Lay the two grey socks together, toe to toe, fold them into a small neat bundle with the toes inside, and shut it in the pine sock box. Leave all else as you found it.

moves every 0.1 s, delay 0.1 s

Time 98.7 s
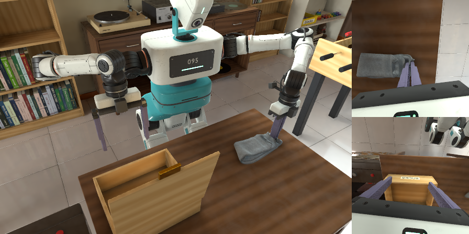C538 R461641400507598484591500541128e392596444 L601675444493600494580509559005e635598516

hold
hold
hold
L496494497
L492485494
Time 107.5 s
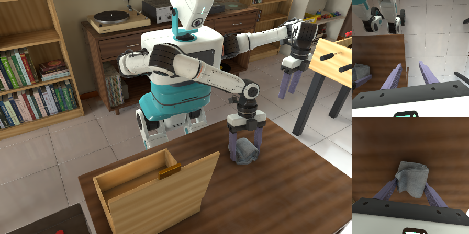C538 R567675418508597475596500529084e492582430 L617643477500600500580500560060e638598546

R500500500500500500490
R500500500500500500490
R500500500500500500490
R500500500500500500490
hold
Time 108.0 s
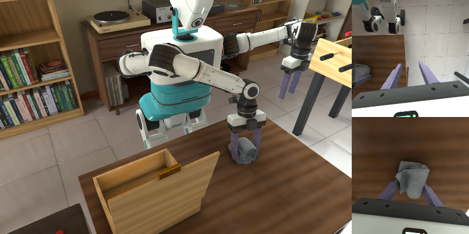C538 R567675418508596475596500529074e492582430 L617643477500600500580500560060e638598546

hold
R500500500500500500490
R500500500500500500490
R500500500500500500490
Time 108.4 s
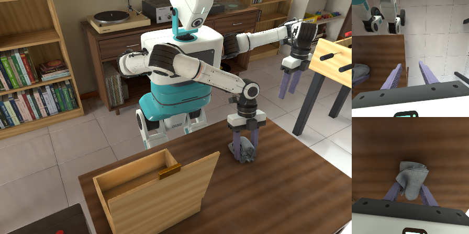C538 R567675418508596475596500529054e492581430 L617643477500600500580500560060e638598546

R500501500500500500490
R500501500500500500490
R500500500500500501490
R500500500500500501490
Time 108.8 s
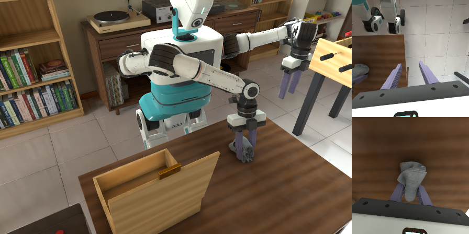C538 R567675418508596475596500529036e492582430 L617643477500600500580500560060e638598546

R500501500500500500490
R500501500500500500490
R500500500500500500490
R500501500500500500490
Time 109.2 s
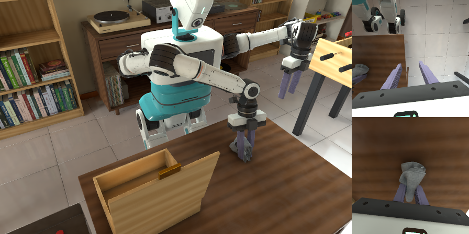C538 R567675418507597475596500529024e492582430 L617643477500600500580500560060e638598546

R500501500500500500490
R500501500500500500490
R500500500501500500490
R500500500501500500490
R499494499
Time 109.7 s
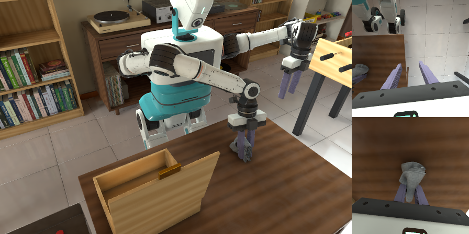C538 R567674418507597476596500529023e492582430 L617643477500600500580500560060e638598546

R498482499
R496470498
R493462496
R490461494
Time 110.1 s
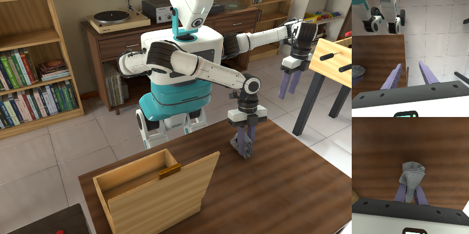C538 R566665417507597476596500529022e488577430 L617643477500600500580500560060e638598546

R489464493
R491476495
R496490498
Re500496503
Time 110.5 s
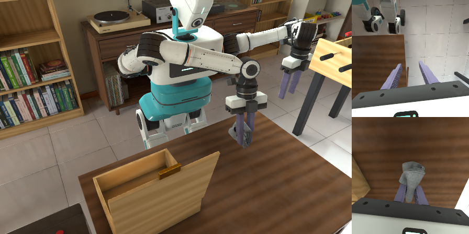C538 R562652414508597476596500529022e483573430 L617643477500600500580500560060e638598546

hold
hold
R498499498
R490493494500499500500
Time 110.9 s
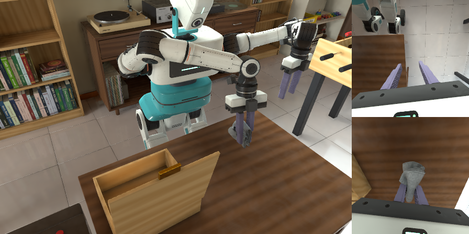C538 R561652414507597476596500529022e483572431 L617643477500600500580500560060e638598546

R480486488500498500500
R469482482500497500500
R461481478500496500500
R456483475500496500500
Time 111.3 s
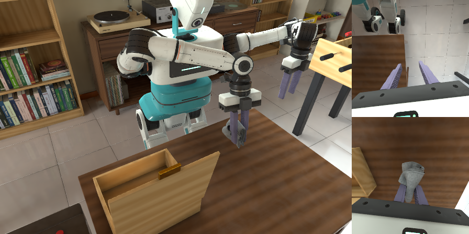C538 R551646408509597476595500533022e468569427 L617643477500600500580500560060e638598546

R454486474500496500500e454498495
R453492474500496501500e455501497
R452496473500495501500e456506497
R452499473500495501500e456509498
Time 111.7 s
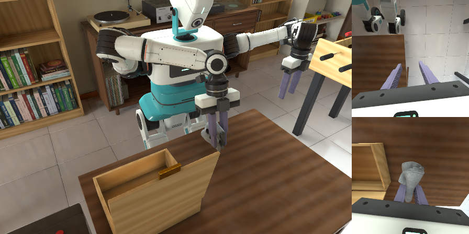C538 R531641396510597476592500539022e447570425 L617643477500600500580500560060e638598546

R452499473500496500500e458511500
R453500473500496500500e460513502
R453500472500495501500e463515503
R452500472500495501500e466515504
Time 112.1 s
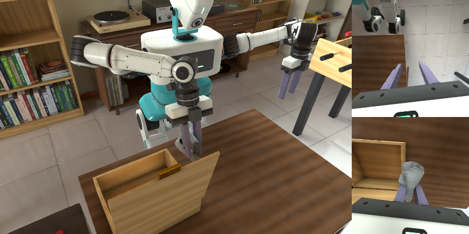C538 R512641385512597477590499544022e433574425 L617643477500600500580500560060e638598546

R452502473500496501500e468515506
R454508474500497501500e472516506
R457517476500498501500e475518505
R466531481e480520502
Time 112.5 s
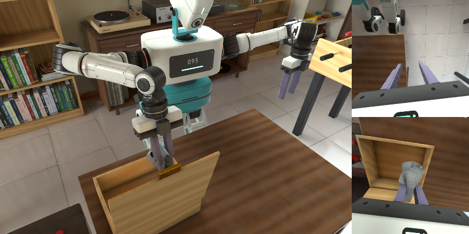C538 R489643371513597478587500550022e416583427 L617643477500600500580500560060e638598546

R476543486
R488548493e489526496
R497546498e494523495
R500536500e497514497
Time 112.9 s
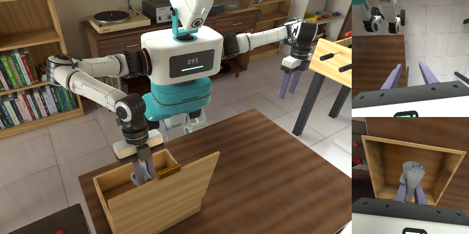C538 R481662366513597478586500550022e412594426 L617643477500600500580500560060e638598546

R500525500499499499540e499508498
R500511500499499499540
R501501500500500500540
R501497500500500500540
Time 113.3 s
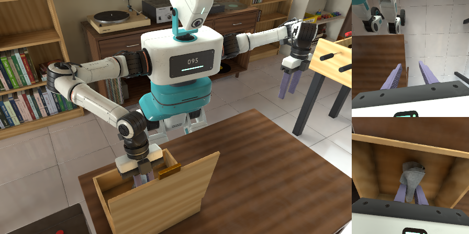C538 R480671366513596477586500551028e412595425 L617643477500600500580500560060e638598546

R500497500500500500540
R499498501500500500540
R500499500500500500540
R500500500500500500521
